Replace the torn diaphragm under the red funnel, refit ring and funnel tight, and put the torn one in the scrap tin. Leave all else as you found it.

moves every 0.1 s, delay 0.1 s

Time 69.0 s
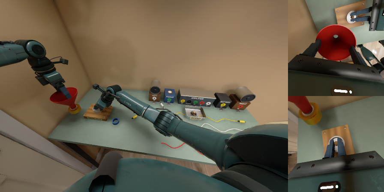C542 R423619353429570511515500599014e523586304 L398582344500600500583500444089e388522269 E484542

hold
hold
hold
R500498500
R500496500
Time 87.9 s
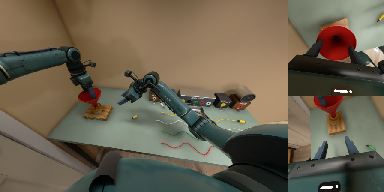C542 R468594346427567511515500599054e562595304 L423590354501600500577500437080e402526283 E484542

hold
L500500500500501500515
hold
L500500500500502500500
L498500501500503500500
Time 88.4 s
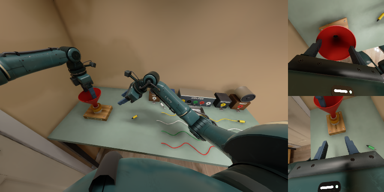C542 R468594346427567511515500599054e562595304 L424590354501600500577500436088e402527283 E484542

L498500501500506500500
L498500501500510500500
L498500501501522500500
L498500501501536500500
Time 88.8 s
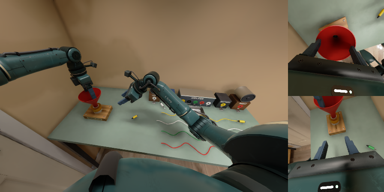C542 R468594346427567511515500599054e562595304 L424590354501600500568500427090e402527283 E484542

L498500501501547500500e499502499
L498500501502553500500
L497500502502556499500
L497500502502556499500e498503499
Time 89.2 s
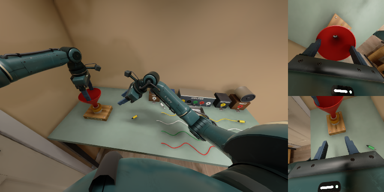C542 R468595346427567511515500599054e562595304 L424591354500600499516499401090e402529283 E484542

L497500503503556499500
L497500503503557499500
L497500504503557499500e498500498
L498500504504556498500e497501499
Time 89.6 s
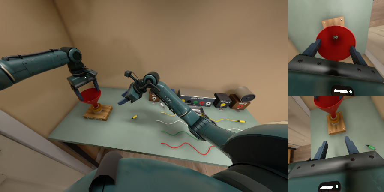C542 R468595346427567511515500599054e562595304 L424591354500600498438498421090e402530283 E484542

L498500504504556497500e495502497
L498500505504556497500e495503497
L499501505504557496500e495503497
L499501505503557496500e496504498
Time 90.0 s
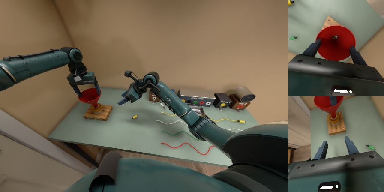C542 R468594346427567511515500599054e562595304 L423591354498600498400498491090e402531283 E484542

L500501504503556496500e496504499
L500501504503556496500e496504499
L500502504502557496500e497503498
L501502504501557496500
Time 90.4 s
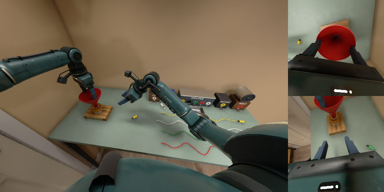C542 R468595346427567511515500599054e562595304 L423590354498600499426499567090e401531283 E484542

L501502503501556497500
L501502503501556497500
L501502503500557497500e500503499
L501502502500557497500
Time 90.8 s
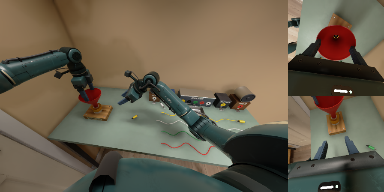C542 R468594346427567511515500599054e562595304 L423591354499600500508500600090e401533283 E484542

L501502502501556498500
L500502502501556498500e500501500
L500502502501557498500
L500502502501556498500
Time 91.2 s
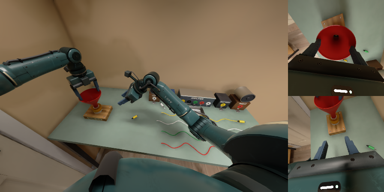C542 R468595346427567511515500599054e562595304 L423591354499600500572501570090e401534283 E484542

L500502501502551498500
L500502501502543498500
L500502501501526498500
hold
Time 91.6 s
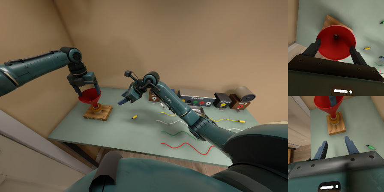C542 R468594346427567511515500599054e562595304 L423591354498600500600502499090e401535283 E484542

hold
hold
L499502501501500497490
hold
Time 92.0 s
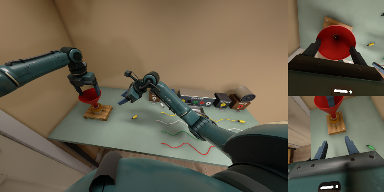C542 R468594346427567511515500599054e562595304 L423591354498600500600502496090e401535283 E484542

hold
L500500500
L501499500500491500500e500495499
L501499500499475500500
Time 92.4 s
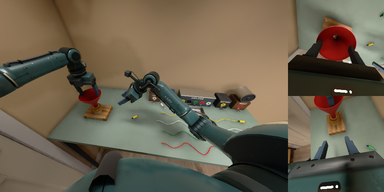C542 R468595346427567511515500599054e562595304 L423591354500600500600500500080e400535283 E484542

L500500500499459500500
L500500500499449500500
L500500500499445501500e501497501
L500500500499443501500
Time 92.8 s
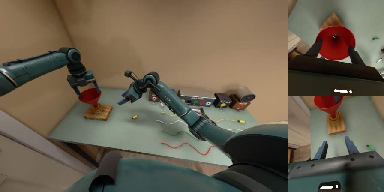C542 R468595346427567511515500599054e563595304 L423591354500600500577500564080e401534283 E484542

L500500500499443501500
L499500500499443501500e500497499
L500500500499443500500
L501499500499443500500
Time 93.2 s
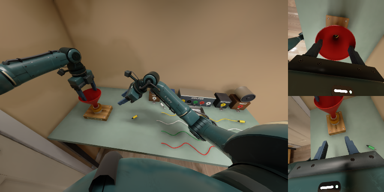C542 R468594346427567511515500599054e562595304 L423591354500600500504500600080e401533282 E484542

L500500500499443501500e501498501
L500501500499443501500
L500500500499443500500
L499500500499443500500e501495501
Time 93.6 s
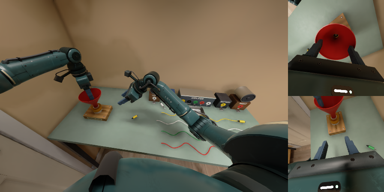C542 R468594346427567511515500599054e562595304 L423591354500600501429500570080e401533282 E484542

L500500500498443500500
L501500501499443501500
L500500500499443501500
L500500500499444501500e501496500
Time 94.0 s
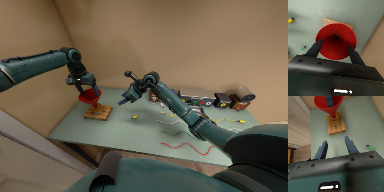C542 R468595346427567511515500599054e562595304 L423591355500600500400500504080e401532283 E484542

L500500500499444500500
L500500500499443500500
L500500500499443500500e501497501
L500500500499443501500
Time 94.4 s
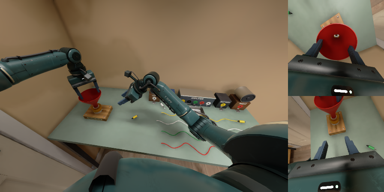C542 R468595346427567511515500599054e562595304 L423591354500600500429500429080e401531283 E484542

L500499500499443501500
L500500500499443500500e501496501
L500500500499443500500
L500500500499443501500
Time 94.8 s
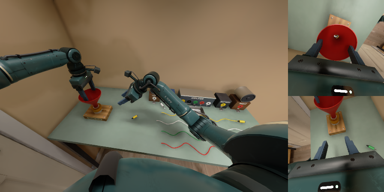C542 R468595346427567511515500599054e562595304 L423591354501600500505500400080e402529283 E484542

L500500500499446501500
L500500500499452500500e501495500
L500500500500465500500
L500500501500483500500
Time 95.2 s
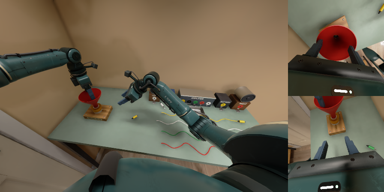C542 R468595346427567511515500599054e562595304 L423591354501600500571500430080e402528283 E484542

L500500500
hold
hold
L500500500500501500517
L500500500500502500500
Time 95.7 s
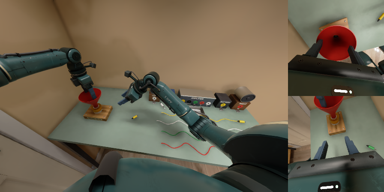C542 R468595346427567511515500599054e562595304 L423591354501600500577500436080e402527283 E484542

L499500501500502501500
L499500501501503501500
L499500501501506500500
L498500501501511500500
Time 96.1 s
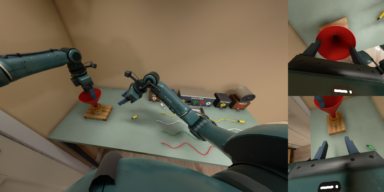C542 R468595346427567511515500599054e562595304 L424591354501600500575499434090e402528283 E484542

R500500500 L498500501501523500500
L498500502501535500500
L498500502502546500500e499501499
L498500502502553499500
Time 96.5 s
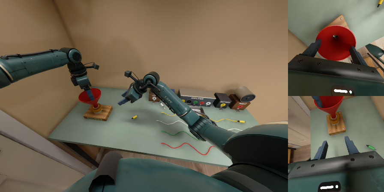C542 R468595346427567511515500599054e562595304 L424591354500600499543499410090e402529283 E484542

L498500502503556499500
L498500502503556499500e497501498
L498500503503556499500
L498500503504556499500
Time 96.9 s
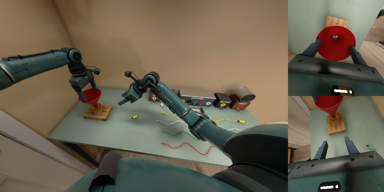C542 R468595346427567511515500599054e562595304 L424591354500600498465498406090e402530283 E484542

L498500504504556498500
L498500504504556497500e495502497
L498500504504556497500e495500497
L499500504504556496500e494501496
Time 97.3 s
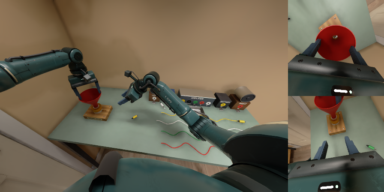C542 R468594346427567511515500599054e562595304 L424591354498600497412497452090e402531284 E484542

L499500504504556495500e493503496
L499500504503557495500e494506497
L500501504502557495500e496506498
L500501504502556495500e496504498
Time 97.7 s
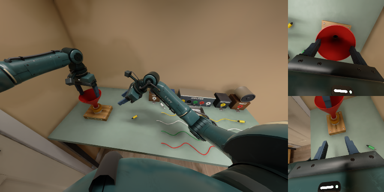C542 R468595346427567511515500599054e562595304 L423591354497600499405497532090e402532283 E484542

L500501504501556495500e497502497
L500501503501556495500
L501501503500556496500
L501501502500555497500
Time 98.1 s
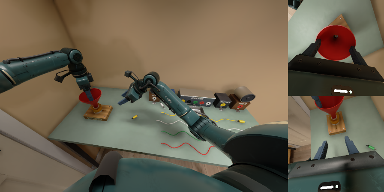C542 R468595346427567511515500599054e562595304 L423591354498600501458498591090e401532283 E484542

L501501502500551497500e501503502
L500501502499544497500
L500501502500533498500
L500501502500523499500
